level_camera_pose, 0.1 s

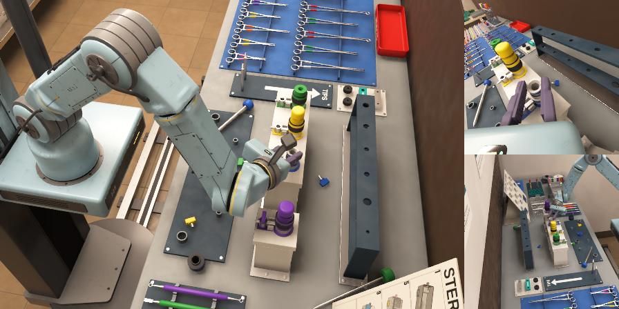R 134 749 609, 69 26 68, 70 0 -71, 24. Base. Camera 917, 0 77 63, 100 0 0
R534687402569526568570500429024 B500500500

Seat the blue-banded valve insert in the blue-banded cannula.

R534687402569527567570499429000
